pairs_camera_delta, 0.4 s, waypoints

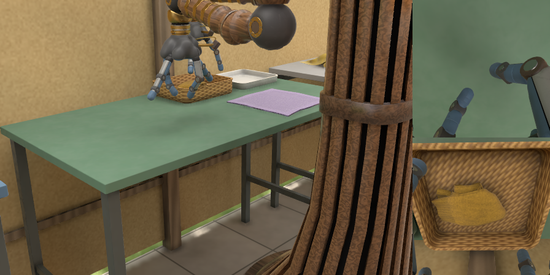R -51 -281 1882, 2 94 33, -100 0 5, 195, tips 0 -109 179, 141 0 162, 0 109 179, -144 0 159. L -75 -145 1487, 2 94 33, 80 18 -57, 42, tips 0 31 179, 146 0 158, 0 -31 179, -144 0 160. Base. Camera 459, -2 -95 -33

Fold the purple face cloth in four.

R: position x=+21 y=+0 z=-3 rotation rx=+0.0 ry=+2.9 rz=+0.9 grip=-17 thumb thumb_x=+0 thumb_y=+12 thumb_z=+0 index index_x=+5 index_y=+0 index_z=-4 middle middle_x=+0 middle_y=-11 middle_z=+0 ring ring_x=-1 ring_y=+0 ring_z=-1 | L: grip=-12 thumb thumb_x=+0 thumb_y=-6 thumb_z=-3 index index_x=-2 index_y=+0 index_z=+2 middle middle_x=+0 middle_y=+9 middle_z=-4 ring ring_x=+0 ring_y=+0 ring_z=-1 | base forward=+0 left=+0 turn_left=+0.0
